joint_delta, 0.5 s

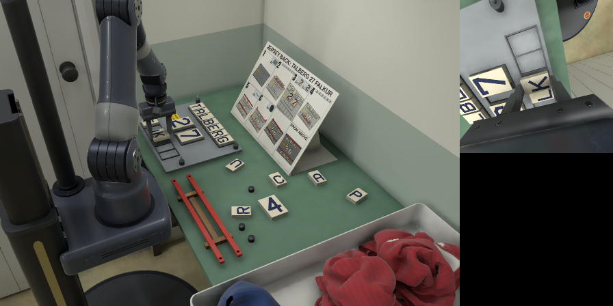R joints -55 34 106 0 40 146, 273 307 52, 0 0 -100, -100 2 0, 55. Torso joints 480. Base. Camera -82 -910 925, 36 70 -61, 89 -46 0

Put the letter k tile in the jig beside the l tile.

R499520501500479501490 B500500500
